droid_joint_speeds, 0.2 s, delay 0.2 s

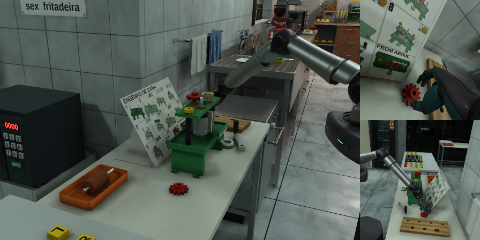R joints 50 72 6 58 -12 14 7, 560 -515 788, 0 0 -100, 69 -72 0, 43, tips 15 18 125, 24 76 125, 6 75 126, -10 41 66, -21 40 59. Torso joints 692. Base. Camera 613 1075 1380, 4 -94 -34, -100 -5 1

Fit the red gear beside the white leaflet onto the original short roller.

[-0.02, -0.02, -0.01, 0.02, 0.00, -0.01, 0.01, 0.55, 0.000, 0.000, 0.000, 0.000, 0.000, 0.000, 0.000, 0.000, 0.000, 0.000, 0.000, 0.000, 0.000, 0.000, 0.000, 0.000, 0.000, 0.000, 0.00]
